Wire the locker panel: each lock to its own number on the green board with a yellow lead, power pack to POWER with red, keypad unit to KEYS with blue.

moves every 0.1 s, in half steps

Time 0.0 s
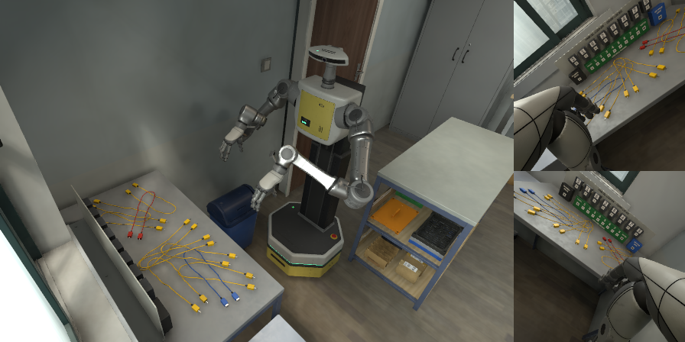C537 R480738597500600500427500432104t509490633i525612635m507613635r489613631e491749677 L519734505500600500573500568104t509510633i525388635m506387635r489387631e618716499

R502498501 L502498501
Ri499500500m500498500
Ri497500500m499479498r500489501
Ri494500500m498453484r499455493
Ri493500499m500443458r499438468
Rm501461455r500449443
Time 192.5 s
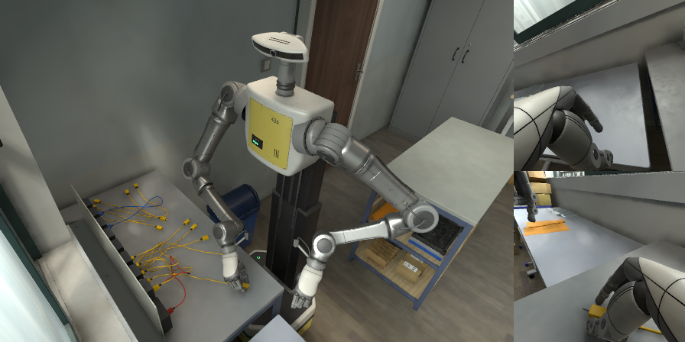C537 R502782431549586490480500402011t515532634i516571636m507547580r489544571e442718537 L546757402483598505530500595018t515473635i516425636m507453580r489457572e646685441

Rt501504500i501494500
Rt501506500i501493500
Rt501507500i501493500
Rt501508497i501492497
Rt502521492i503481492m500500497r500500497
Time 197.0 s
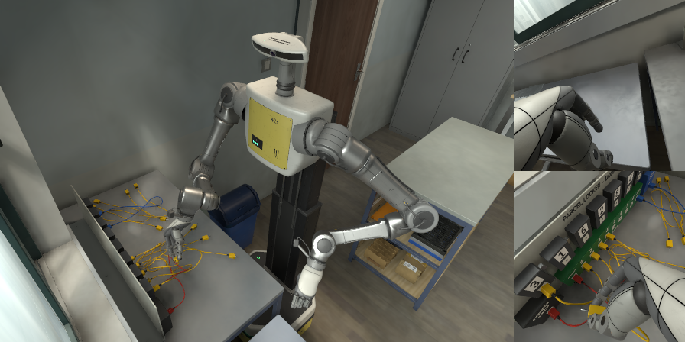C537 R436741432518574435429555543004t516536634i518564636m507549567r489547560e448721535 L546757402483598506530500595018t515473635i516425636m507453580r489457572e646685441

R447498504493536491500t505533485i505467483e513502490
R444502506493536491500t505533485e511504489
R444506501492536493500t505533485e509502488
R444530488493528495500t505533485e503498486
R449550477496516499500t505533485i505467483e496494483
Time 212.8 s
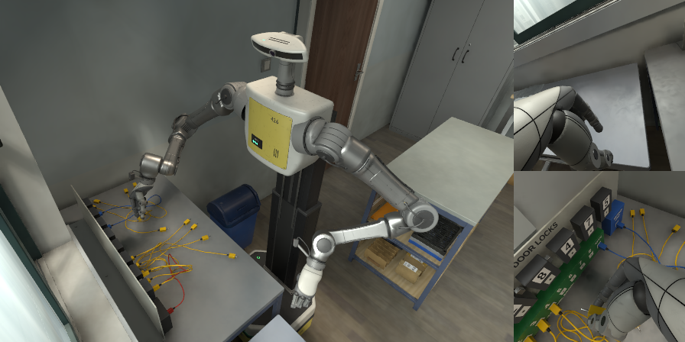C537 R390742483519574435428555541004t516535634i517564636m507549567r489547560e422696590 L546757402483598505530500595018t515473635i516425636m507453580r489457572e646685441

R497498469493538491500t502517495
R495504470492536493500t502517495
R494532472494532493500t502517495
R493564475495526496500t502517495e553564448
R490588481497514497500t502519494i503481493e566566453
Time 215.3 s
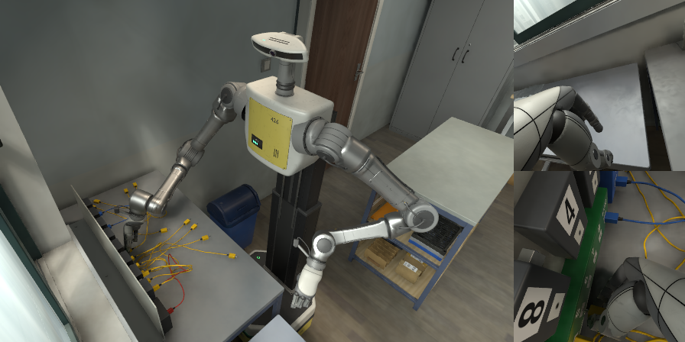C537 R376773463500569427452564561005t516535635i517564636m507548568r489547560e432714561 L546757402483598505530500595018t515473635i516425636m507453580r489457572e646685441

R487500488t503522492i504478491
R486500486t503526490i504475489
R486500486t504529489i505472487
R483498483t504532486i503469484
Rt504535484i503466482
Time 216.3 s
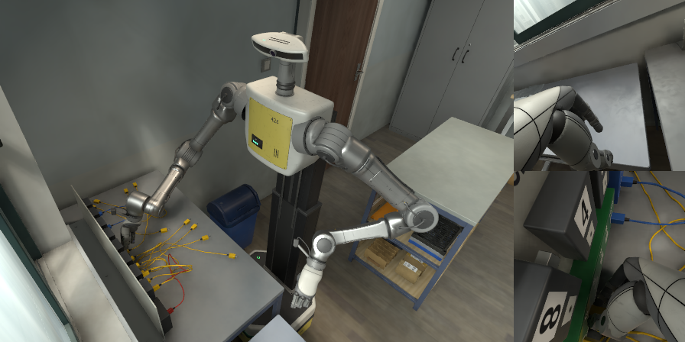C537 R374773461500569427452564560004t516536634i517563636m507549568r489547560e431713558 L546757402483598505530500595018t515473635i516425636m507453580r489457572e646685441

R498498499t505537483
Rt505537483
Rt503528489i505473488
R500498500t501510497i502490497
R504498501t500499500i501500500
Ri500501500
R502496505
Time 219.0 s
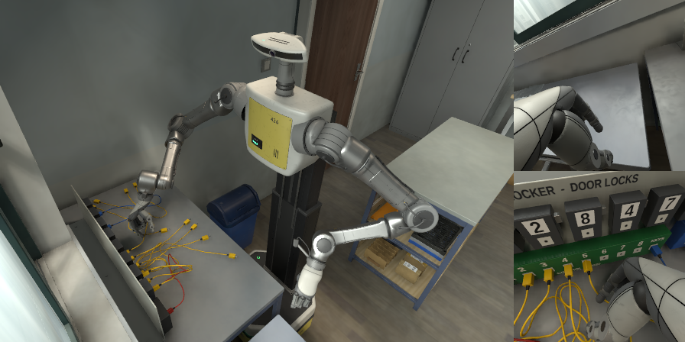C537 R395763479545581463411540479018t515527634i517575636m507547580r489543571e417692588 L546757402483598505530500595018t515473635i516425636m507453580r489457572e646685441

R523498513498462506500
R523498512496462505500
R523498512496462505500
R523498513496460505500
R523498513496460505500
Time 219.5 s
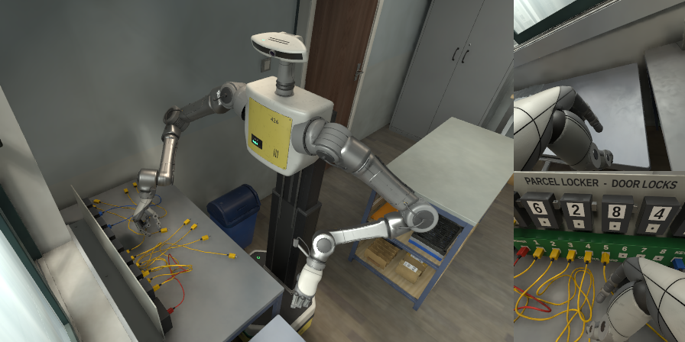C537 R401763483551583478422534448018t515527634i517575636m507547580r489543571e412684590 L546757402483598505530500595018t515473635i516425636m507453580r489457572e646685441

R523498513496462505500
R523498513494462504500
R523498512494462504500
R525498512495462502500
R525498512495462502500
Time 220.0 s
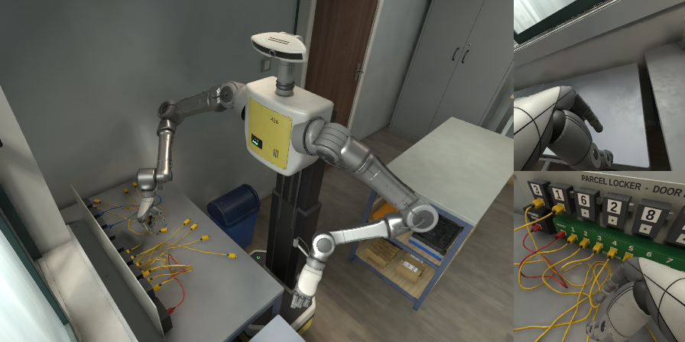C537 R406763486553584491441529425018t515527634i517575636m507547580r489543571e407676589 L546757402483598505530500595018t515473635i516425636m507453580r489457572e646685441

R525498512495460502500
R525498512493460501500e472462478
R525498512493462501500e475468475
R523498513493462501500
R525498512493460501500
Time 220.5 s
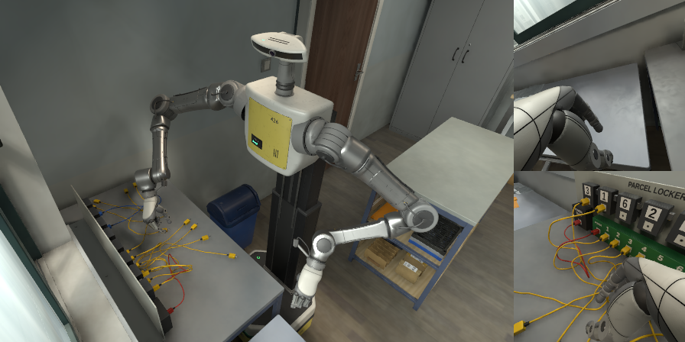C537 R413763490552585505473522406018t515527634i517575636m507547580r489543571e401667585 L546757402483598505530500595018t515473635i516425636m507453580r489457572e646685441

R525498512494460500500
R527498513494460500500
R525498512494460500500
R525498512494460500500
R525498512494462498500
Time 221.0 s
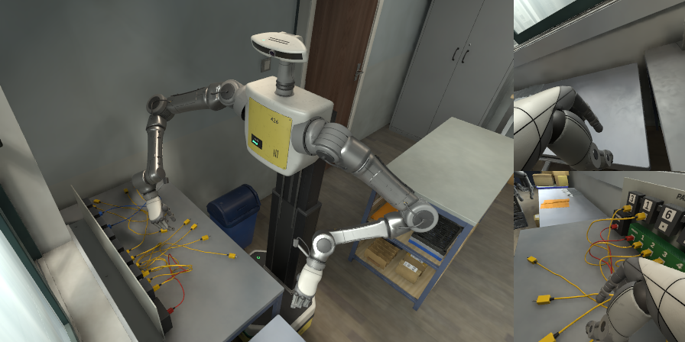C537 R419764494547586518508516402018t515527634i517575636m507547580r489543571e399666580 L546757402483598505530500595018t515473635i516425636m507453580r489457572e646685441

R525498512494462498500
R525500512494460498500
R525498512494460498500
R525498512495460496500
R525500512495462496500
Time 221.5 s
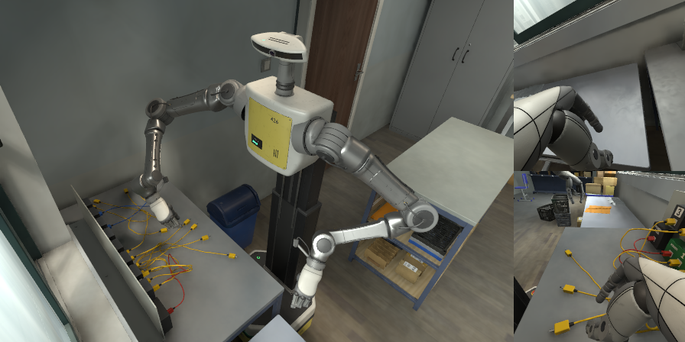C537 R425763497541587529542510410018t515527634i517575636m507547580r489543571e399669576 L546757402483598505530500595018t515473635i516425636m507453580r489457572e646685441

R526500515495462496500
R527498513495462496500
R525498512495462496500e495506470
R525500512496460494500
R525502512496460494500
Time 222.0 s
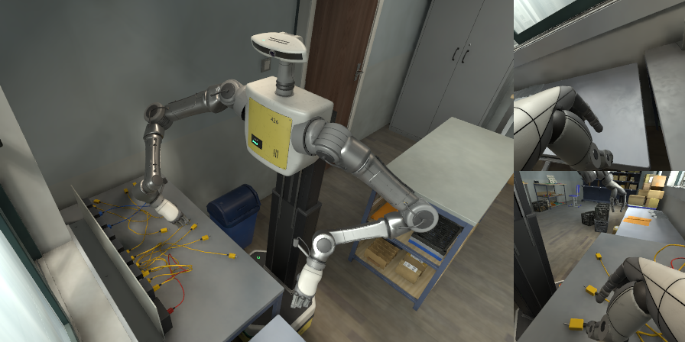C537 R431764500533587537569504427018t515527634i517575636m507547580r489543571e398672569 L546757402483598505530500595018t515473635i516425636m507453580r489457572e646685441

R525510514498462495500
R523522513498466495500
R516538509499478497500
R507546505
R504532501
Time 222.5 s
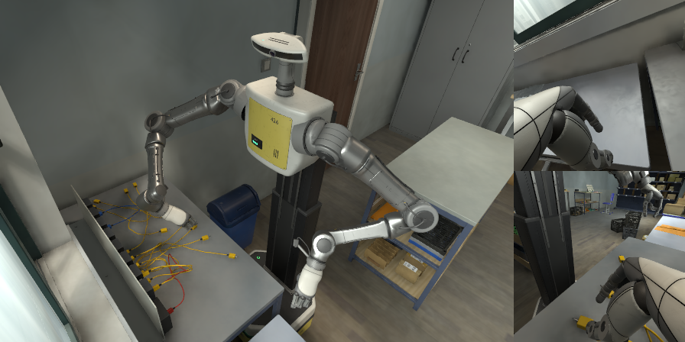C537 R436771503526586543586500449018t515527634i517575636m507547580r489543571e400679562 L546757402483598505530500595018t515473635i516425636m507453580r489457572e646685441

hold
R501500503
hold
R502502505t500501500i500498500
R507520514t500504499i500495499
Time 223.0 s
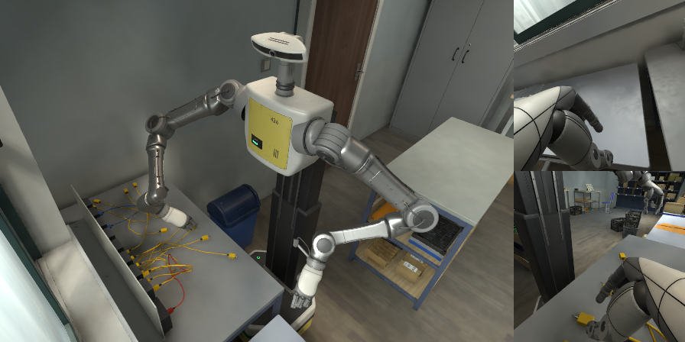C537 R436773503526587543586500449018t515527634i517575636m507547580r489543571e401680562 L546757402483598505530500595018t515473635i516425636m507453580r489457572e646685441

R514538525t501515496i502485496m500500497r500500498
R516544526500502500500t500501500i500498500m499500500r499500500
R512538520t500508498i501492498m500500499r500500499e511516500
R504522510t499493502i499507502m500500502r500500501
R501506503i499506501
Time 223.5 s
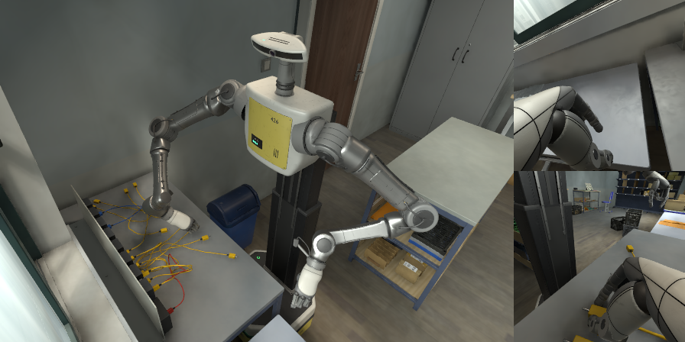C537 R438782508526586543585500448006t516534633i517567634m507547579r489543570e404684563 L546757402483598505530500595018t515473635i516425636m507453580r489457572e646685441

Rt499493502i499507502
Ri499503501
Rt499494501
Rt500499501i500497500
Rt500503501i500494500
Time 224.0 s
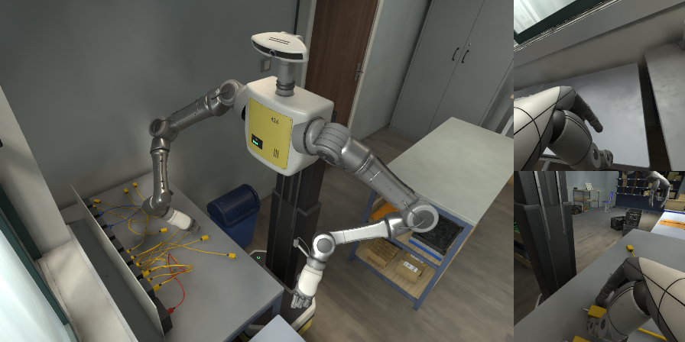C537 R439782508526586543585500448011t515531634i517572636m507547580r489543571e404684563 L546757402483598505530500595018t515473635i516425636m507453580r489457572e646685441

Ri500493499
Rt501505500i501493499
Rt501506500i501494500
Rt500502499i500499500
Rt501514496i501489496m500500498r500500499
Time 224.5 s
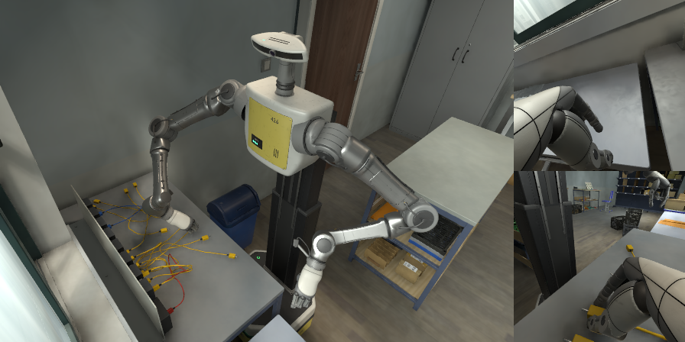C537 R438782508526587543585501448006t516534635i517565636m507547580r489543571e404684563 L546757402483598505530500595018t515473635i516425636m507453580r489457572e646685441

Rt503526490i504477490m500500496r500500497
Rt504535485i506470485
Rt504534485m500500497r500500497
Rt504534485i505469484m500500497r500500497
Rt504533486m500500497r500500497
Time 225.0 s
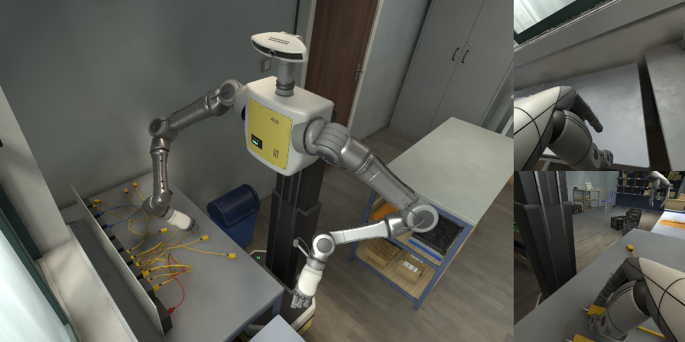C537 R438782508526586543585500448003t516536634i517563635m507547575r489543566e404684563 L546757402483598505530500595018t515473635i516425636m507453580r489457572e646685441

R502498501t504533486m500500497r500501497
R501484503t504533486m500500497r500501497
R501462503t504530487i505472487m500500497r500501497
R499440502498504499500t502522492i503480492m500500497r500501497
R496430500500508500500t501516495i502486495m500500497
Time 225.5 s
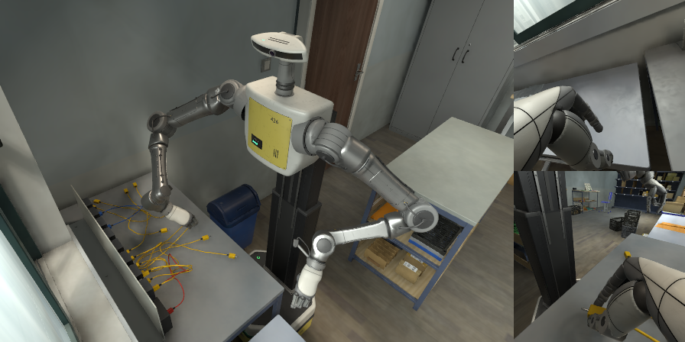C537 R438773508527587542584500446004t516536634i517564635m507547570r489545561e402680566 L546757402483598505530500595018t515473635i516425636m507453580r489457572e646685441

R486446497500520500500t502519494i503483494m500500497r500501498
R480470492502532501500t503523492i504479491m500501498r500502499
R477490493502538501500t503526490i505476489
R475496492502540501500t503529488i504473487
R475498492502540501500t504532487i506470486e501484530
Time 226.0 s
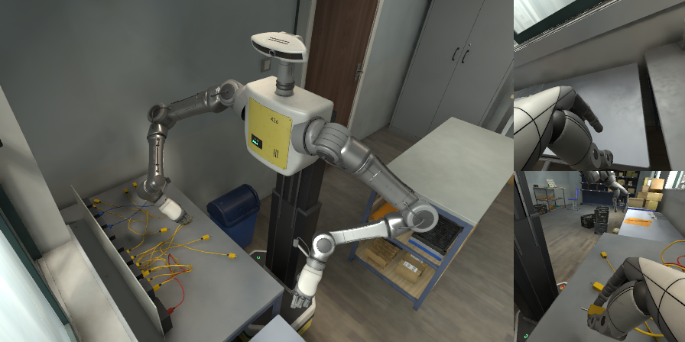C537 R433767505537586534565502424004t516536634i518564635m507548568r489547560e401674575 L546757402483598505530500595018t515473635i516425636m507453580r489457572e646685441

R476498495501538503500t502525491i504477491
R476496495501538503500t502521493i502481493m500501499
R477496493499538502500t501515495i502485495
R477496493500538500500t501515495
R479498494502540501500t501517494i503483493m500500501
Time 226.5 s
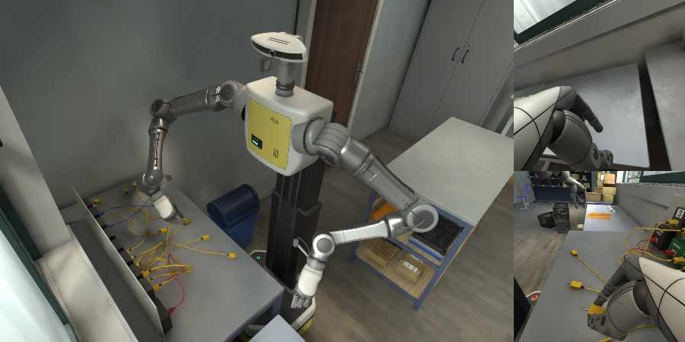C537 R427767503546586521535504406005t516536634i517565636m507549567r489547560e402671582 L546757402483598505530500595018t515473635i516425636m507453580r489457572e646685441

R477498493502540501500t501515495i503484494
R479498494502538501500t501518494i503481493
R477496493501538503500t501515496i502485495
R479496494501538503500t501515495e500480517
R479496494502540501500t501517495i503483494e499478514
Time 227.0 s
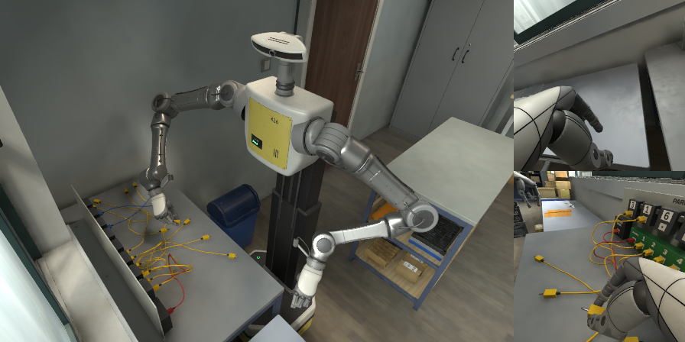C537 R421766500550587507504506400005t516536634i517565635m507549568r489547560e403667588 L546757402483598505530500595018t515473635i516425636m507453580r489457572e646685441

R477496493502540501500t501515495i503485494
R479498494502538501500t501517495i503483494
R479498494502538501500t502521493i503480492
R481496493502538501500t502524491i504477490
R481496493500540500500t503527489i505474488
